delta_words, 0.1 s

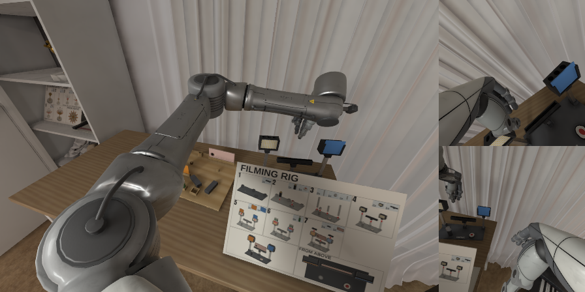R 529 266 206, -27 95 13, 56 4 83, 104, tips 9 -10 133, 25 112 135, 7 113 135, -11 113 131. L 324 326 590, -11 99 6, -22 3 -97, 16, tips 16 -34 134, 25 -66 135, 7 -67 135, -11 -43 71. Base. Head 46 33. Camera 586, 0 55 84, 100 0 0

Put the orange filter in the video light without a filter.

R left 1 tipaway 0 L left 58 down 6 away 5 tipnear 1 cw 1 tipleft 1 close 1t500500500i500500500m500501500r500500500 B500500500
